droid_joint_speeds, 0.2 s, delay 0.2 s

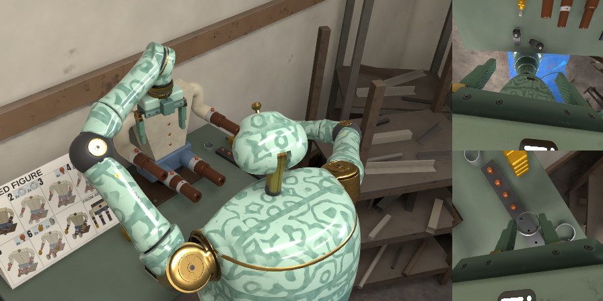R joints 78 56 -93 79 79 -58 -120, 599 -423 91, 47 -9 -88, -19 -98 0, 41. L joints 139 20 -96 83 -97 131 -163, 403 83 512, 0 0 -100, 0 -100 0, 110. Torso joints 389. Base. Camera -539 577 1268, 63 -47 -61, -59 -81 2

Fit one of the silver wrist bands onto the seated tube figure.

[-0.14, 0.05, 0.09, 1.08, -1.09, -0.53, 1.32, 0.66, 0.00, 0.00, 0.00, 0.00, 0.00, 0.00, 0.00, 0.00, 0.000, 0.000, 0.000, 0.00]
